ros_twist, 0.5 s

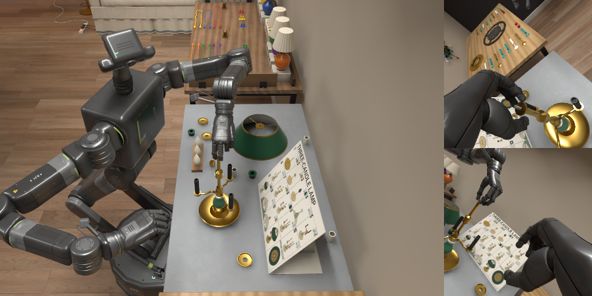R 323 -373 341, 36 54 -76, 42 64 65, 28, tips 15 17 124, 15 76 126, 7 44 74, -10 41 66, -21 39 59. L 373 -33 339, 0 1 -100, -27 96 1, 24, tips 14 -28 124, 25 -66 126, 5 -66 126, -9 -41 57, -22 -42 52. Base. Camera 681 -864 1197, -24 69 -69, 94 33 0

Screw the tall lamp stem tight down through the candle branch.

right_twist: {linear: {x: 0.000, y: 0.000, z: 0.000}, angular: {x: 0.00, y: 0.00, z: 0.00}}
right_gripper: {position: 0.027}
right_thumb: {thumb_x: 0.000, thumb_y: 0.000, thumb_z: 0.000}
right_index: {index_x: 0.000, index_y: 0.000, index_z: 0.000}
right_middle: {middle_x: 0.000, middle_y: 0.000, middle_z: 0.000}
right_ring: {ring_x: 0.000, ring_y: 0.000, ring_z: 0.000}
right_little: {little_x: 0.000, little_y: 0.000, little_z: 0.000}
left_twist: {linear: {x: 0.000, y: -0.003, z: 0.000}, angular: {x: 0.01, y: 0.00, z: 1.87}}
left_gripper: {position: 0.025}
left_thumb: {thumb_x: 0.001, thumb_y: 0.002, thumb_z: 0.000}
left_index: {index_x: -0.002, index_y: -0.001, index_z: -0.002}
left_middle: {middle_x: 0.002, middle_y: -0.001, middle_z: -0.002}
left_ring: {ring_x: -0.001, ring_y: 0.005, ring_z: 0.013}
left_little: {little_x: -0.001, little_y: 0.003, little_z: 0.007}
cmd_vel: {linear: {x: 0.000, y: 0.000}, angular: {z: 0.000}}
